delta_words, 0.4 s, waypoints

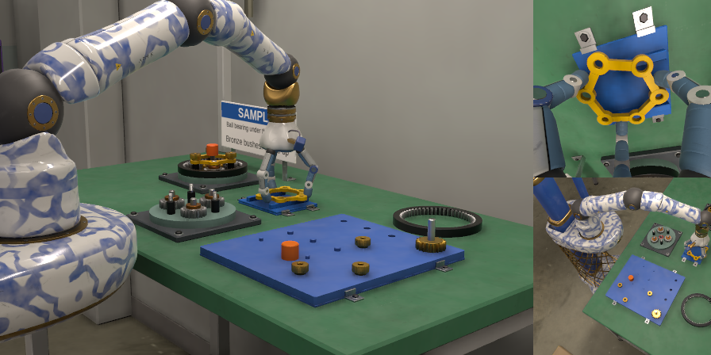R 31 373 1533, 1 100 1, -99 1 13, 86, tips 0 -53 147, 44 25 147, -43 24 147. Base. Camera 1223, 0 22 98, 100 0 0

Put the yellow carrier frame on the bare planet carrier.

R left 13 up 25 near 9 ccw 1 close 15t500513499i485492498m515493498 B500500500
